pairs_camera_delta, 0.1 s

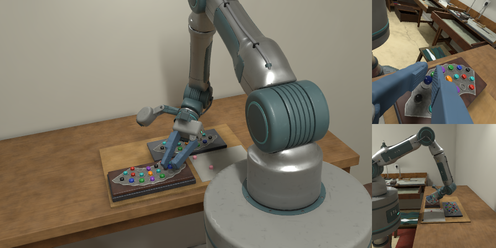R -55 113 1253, -37 82 -43, -90 -21 39, 14. Base. Camera 755, -8 -88 -47

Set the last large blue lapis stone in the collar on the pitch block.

position x=+0 y=+6 z=+3 rotation rx=-0.3 ry=-0.1 rz=+0.2 grip=-5 | base forward=+0 left=+0 turn_left=+0.0
